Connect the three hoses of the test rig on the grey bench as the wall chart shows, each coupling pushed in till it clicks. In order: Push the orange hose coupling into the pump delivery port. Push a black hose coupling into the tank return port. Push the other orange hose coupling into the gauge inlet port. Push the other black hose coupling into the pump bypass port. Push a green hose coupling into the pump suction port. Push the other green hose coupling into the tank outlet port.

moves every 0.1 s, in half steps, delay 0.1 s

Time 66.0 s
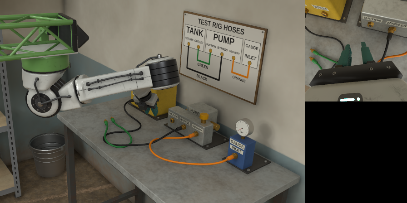C523 R500675627524580555592500460030e508594523

R439502532503464499500
R439504532502464501500
R439504532500462500500
R439504532500462500500
R437504531502464501500
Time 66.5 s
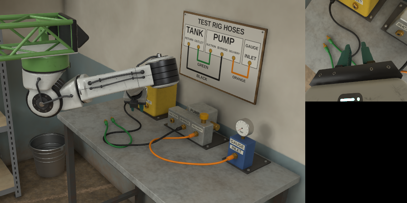C523 R483676635504580560600499494030e508597530

R437506531502464501500
R437512531502464501500
R434526531502466501500e498540547
R434548531502470501500
R441556529502478501500
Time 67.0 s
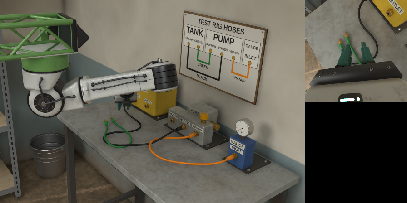C523 R466680644484579559597500526030e509607541

R459552519502488501500
R477532509503494499500
R491514503
hold
hold
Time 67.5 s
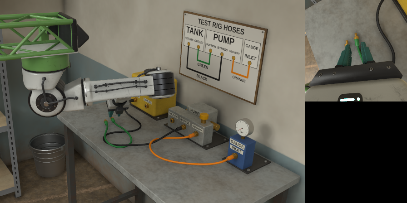C523 R458690648479578559594500535030e508613547

hold
R497510512
R493524526
R490532530499498502500
R493534526
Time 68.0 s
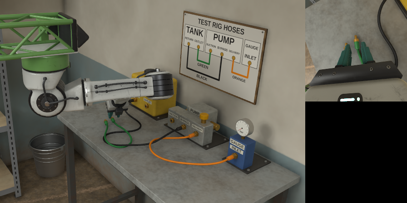C523 R457694652478578558594500535030e506617551

R495532518
R495528511
R498516503
hold
R500498500
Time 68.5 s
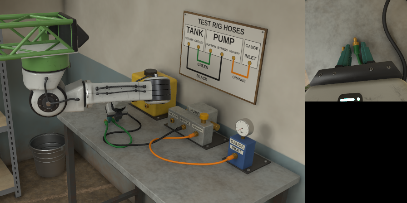C523 R456700655478578558594501535030e505622554

R500498500501500498470
hold
hold
hold
hold
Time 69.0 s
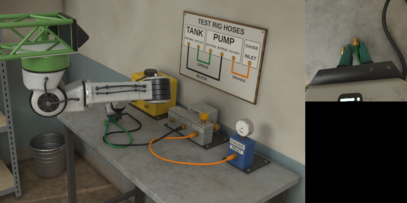C523 R456700655478578558594500535016e505621554

hold
hold
hold
R506476494500504500500
R515450488499508502500
R529430478497516501500
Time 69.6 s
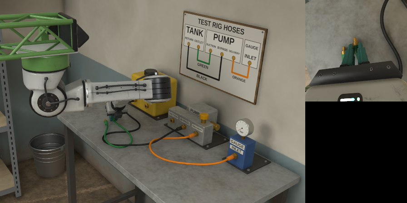C523 R458695654480578559595500533014e506617552

R538424470498524499500
R549438465498530499500e506428458
R554462464498536499500e503446462
R555480467498538499500e505466463
R557486468500538500500e505480467
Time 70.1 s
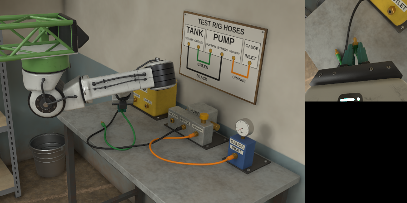C523 R471681645498579561600500504014e508602542

R557492468500538500500
R555494467498538499500
R552498467497538501500
R553502470497538501500
R553506470498538499500
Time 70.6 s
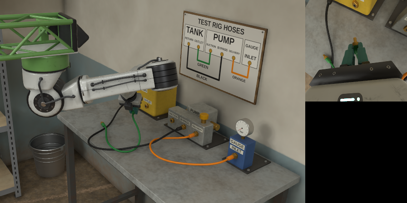C523 R486681636518580557595500469014e509601534

R551506469500538500500e501502487
R550508468500538500500
R551510469498538499500
R553512473498538499500
R557514478500536500500
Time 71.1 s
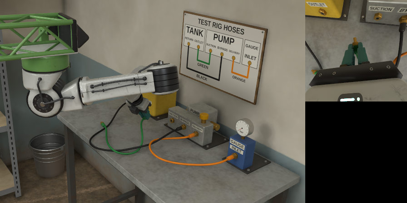C523 R500683628537580547578500437014e510604531

R566520490500534500500
R569522504500530500500
R560522515500524500500e499516523
R548518514498516499500
R527510510
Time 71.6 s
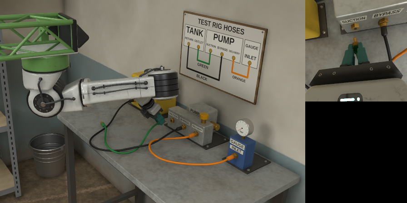C523 R516689629548580536560500420014e510609535

R509502504500502500500
hold
hold
R506498506
R514498511500502500500
R516500513
